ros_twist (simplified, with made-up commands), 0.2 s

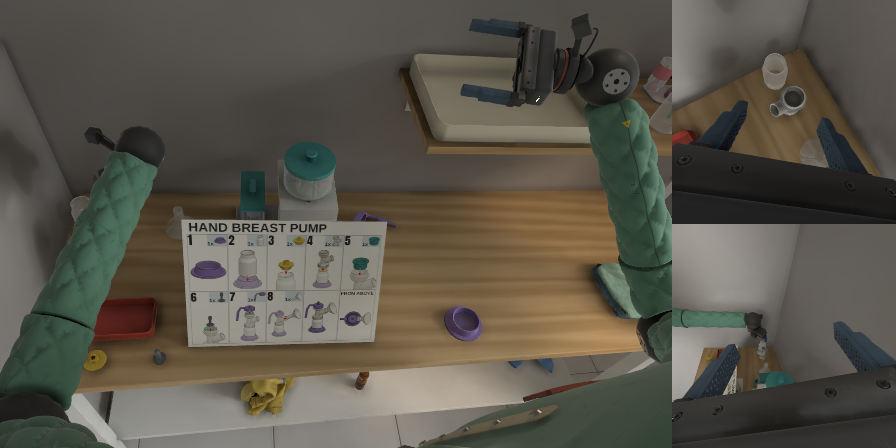R 652 -266 630, 53 84 -7, 78 -46 43, 110. L 933 335 210, 45 35 -82, 56 -83 -5, 82. Base. Camera 117 240 1014, 55 -33 -77, -37 -92 12

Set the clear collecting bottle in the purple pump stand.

right_twist: {linear: {x: 0.000, y: 0.000, z: 0.000}, angular: {x: 0.00, y: 0.00, z: 0.00}}
right_gripper: {position: 0.110}
left_twist: {linear: {x: 0.109, y: 0.165, z: -0.107}, angular: {x: -0.04, y: -0.06, z: -0.18}}
left_gripper: {position: 0.082}
cmd_vel: {linear: {x: 0.000, y: 0.000}, angular: {z: 0.00}}
